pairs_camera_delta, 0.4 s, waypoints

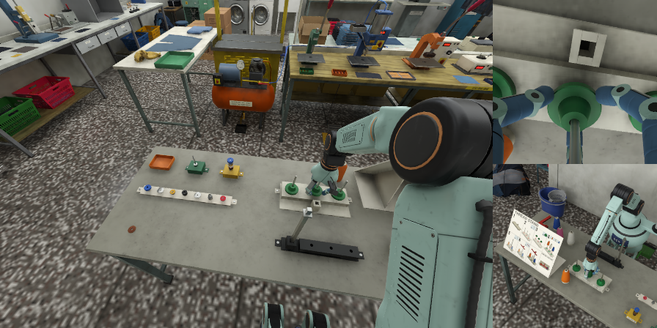R 286 103 743, -1 66 75, -88 -36 31, 48, tips 0 -32 146, 27 16 146, -28 16 146. Base. Camera 1483, 0 -65 -76

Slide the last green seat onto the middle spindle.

position x=+0 y=+7 z=+9 rotation rx=+0.1 ry=+0.0 rz=+0.0 grip=-13 thumb thumb_x=+0 thumb_y=-1 thumb_z=+0 index index_x=+1 index_y=+1 index_z=+0 middle middle_x=-1 middle_y=+0 middle_z=+0 | base forward=+0 left=+0 turn_left=+0.0
